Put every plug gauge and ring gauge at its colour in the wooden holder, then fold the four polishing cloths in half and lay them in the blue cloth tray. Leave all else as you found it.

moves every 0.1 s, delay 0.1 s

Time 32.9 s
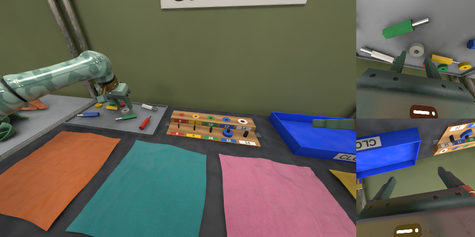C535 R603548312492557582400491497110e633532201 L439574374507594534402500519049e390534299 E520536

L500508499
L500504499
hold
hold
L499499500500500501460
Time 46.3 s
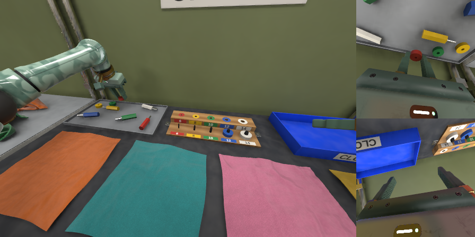C535 R603548312492557582400491497110e633532201 L434566386506594534402500519029e397532304 E520536

L544497472e501492499
L547498470499502499500
L547498469499502499500
L548499469500502500500
L548500470500502500500
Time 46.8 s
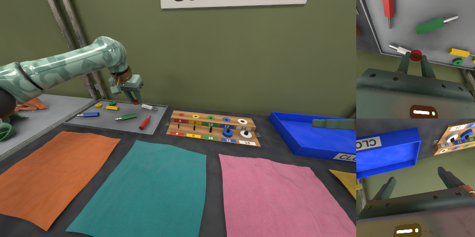C535 R603548312492557582400491497110e633532201 L457565371507594534403500522029e399529305 E520536

L548499470
L547499470499502499500
L547499469
L546499470500502500500
L544499472500502500500
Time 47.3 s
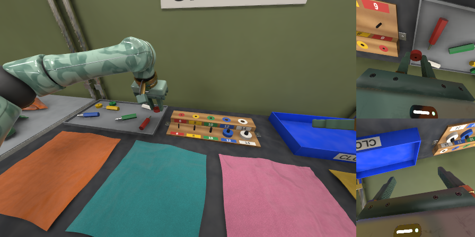C535 R603548312493557582400491497110e633532201 L486565353508594533403500526029e413523311 E520536

L538502475
L531505480500501499500
L523506485
L515506490
L510505493
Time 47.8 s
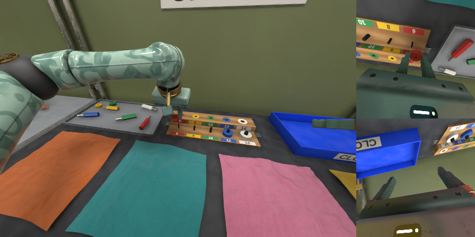C535 R603548312492557582400491497110e633532201 L500567344509594533404500527029e423520313 E520536

L507503495
L503501497
hold
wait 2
L500500500
L500501500
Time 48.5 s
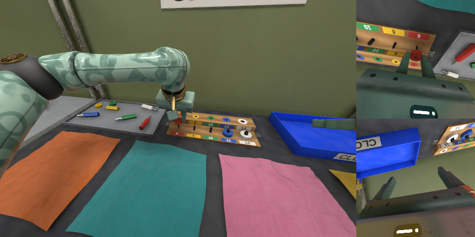C535 R603548312492557582400491497110e633532201 L503569342510594533404500527029e425520314 E520536

L500503500
L500505500
L500507500
L499508499
L499509499
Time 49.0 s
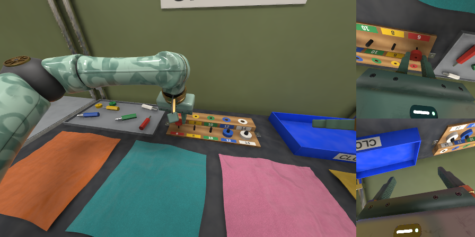C535 R603548312492557582400491497110e633532201 L503572342510594533404500527029e425522315 E520536

L500508500
L500507500
L500506499
L499505499
L499503500
